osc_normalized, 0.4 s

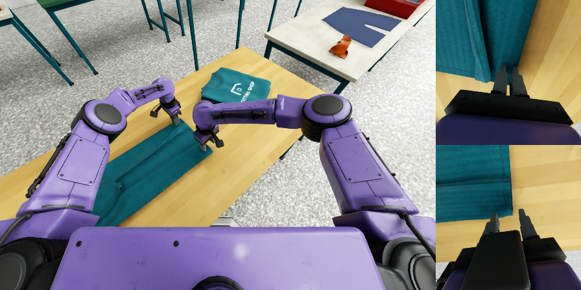R 484 45 863, 3 0 -100, 72 -69 2, 45. L 645 217 819, -4 -4 -100, 74 67 -5, 13. Base. Head 0 60. Camera 117 0 1491, 50 0 -87, 0 -100 0

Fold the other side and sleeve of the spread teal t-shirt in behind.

[-0.015, 0.051, -0.001, 0.001, 0.033, -0.062, 0.05, 0.002, 0.001, 0.001, -0.004, 0.000, 0.003, 0.81, 0.000, 0.000, 0.000, 0.000, 0.000]
